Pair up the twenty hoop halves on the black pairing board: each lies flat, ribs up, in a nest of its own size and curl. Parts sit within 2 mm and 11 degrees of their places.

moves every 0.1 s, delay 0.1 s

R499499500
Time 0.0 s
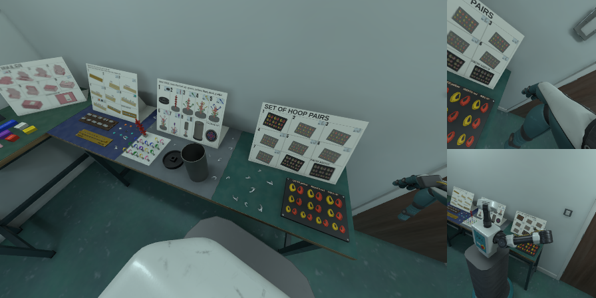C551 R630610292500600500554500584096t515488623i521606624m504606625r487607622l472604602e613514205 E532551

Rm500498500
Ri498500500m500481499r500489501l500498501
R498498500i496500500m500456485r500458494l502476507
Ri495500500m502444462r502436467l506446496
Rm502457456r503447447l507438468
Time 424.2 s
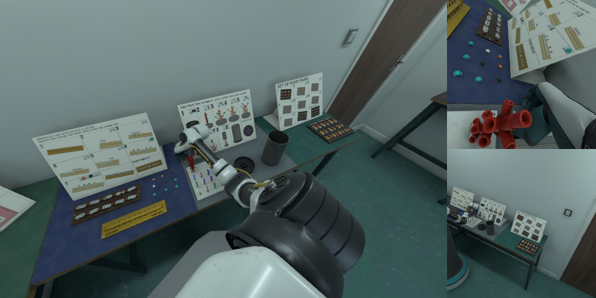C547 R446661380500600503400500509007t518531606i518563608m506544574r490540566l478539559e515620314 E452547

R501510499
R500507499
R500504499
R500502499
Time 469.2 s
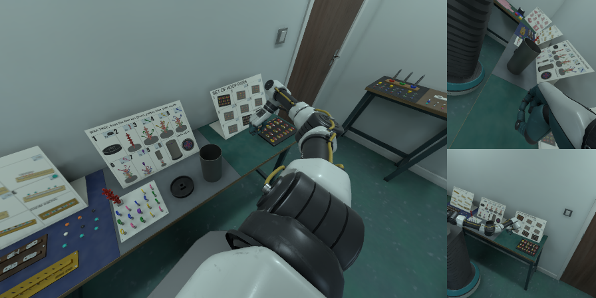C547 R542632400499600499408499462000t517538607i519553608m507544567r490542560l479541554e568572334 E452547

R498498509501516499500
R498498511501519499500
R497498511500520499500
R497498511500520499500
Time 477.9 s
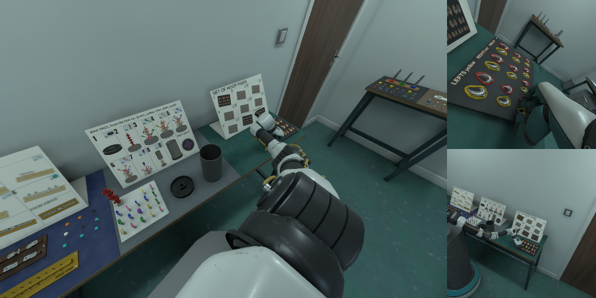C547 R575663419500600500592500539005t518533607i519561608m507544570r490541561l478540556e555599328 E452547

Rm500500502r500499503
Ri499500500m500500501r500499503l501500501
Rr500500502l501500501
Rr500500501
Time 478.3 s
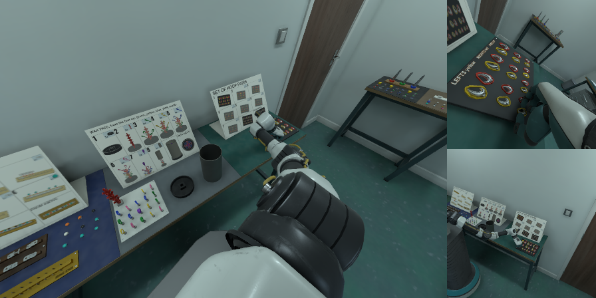C547 R575663419500600500592500539005t517533607i519561608m506544573r490540564l478540558e555599328 E452547

Rr500500501
R499495498l500499501
R499492498
R500488498
R500485498
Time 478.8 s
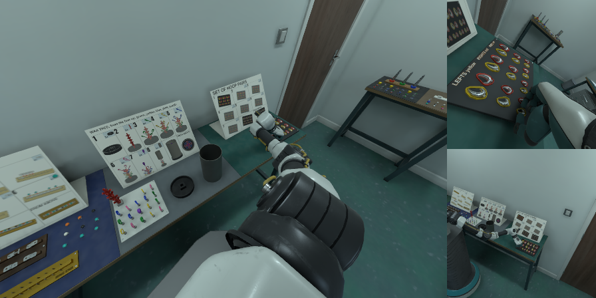C547 R575661419500600500592500539005t517533607i518561608m506544574r490540566l478539559e556599327 E452547

R499480498
R499478498
R500478498
R500482498
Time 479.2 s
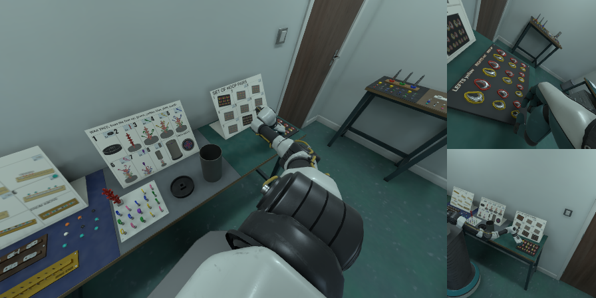C547 R575654419500600501592500539005t517533607i518561608m506544574r490540566l478539559e561596327 E452547

R499487498
R499492498
hold
R500497499
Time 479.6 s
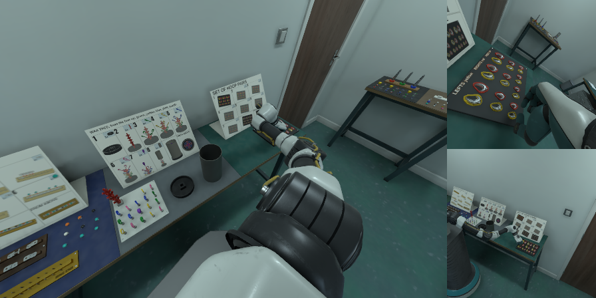C547 R575650419500600500592500539005t517533607i518561608m506544574r490540566l478539559e564593327 E452547

hold
hold
hold
R499490498t499488500i498512500
R499482498t498483505i497523508
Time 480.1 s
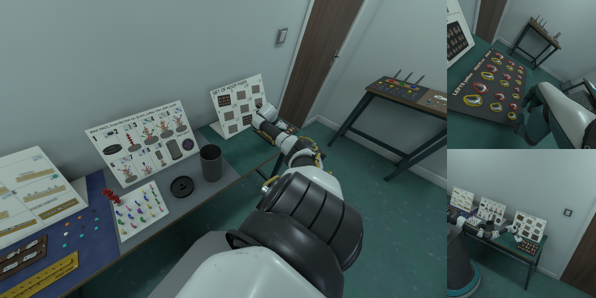C547 R575650419500600500592500539005t517532607i518562608m506544574r490540566l478539559e564593327 E452547

R500475498t498479513i496530517
R500475497t499472517i499531515
R500479498t499472511i501520507
R499486498t501478503
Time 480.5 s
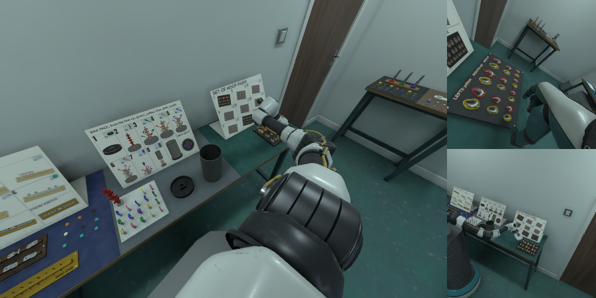C547 R575641419500600501592500539052t515504623i514599625m506544574r490540566l478539559e569586328 E452547

Rt500490499i501504499
Rt500496499
hold
hold
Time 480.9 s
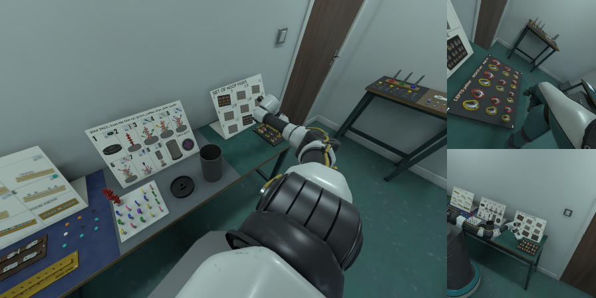C547 R575640419500600500592500539071t515488623i516605624m506544574r490540566l478539559e570584328 E452547

hold
hold
hold
hold
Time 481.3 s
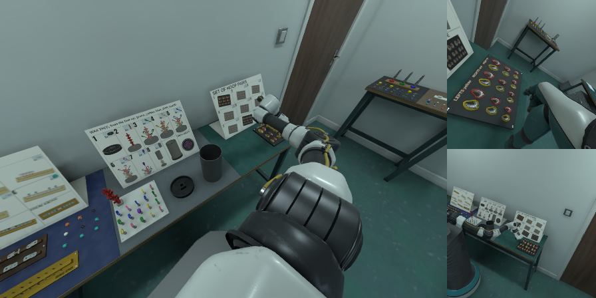C547 R575640419500600500592500539072t515488623i516606624m506544574r490540566l478539559e570584328 E452547

hold
hold
hold
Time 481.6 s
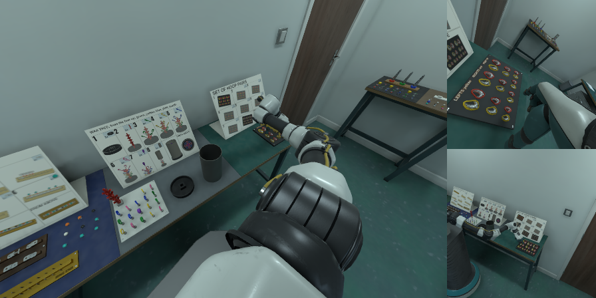C547 R575640419500600500592500539072t515488623i516606624m506544574r490540566l478539559e570584328 E452547

hold
hold
hold
hold
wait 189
done
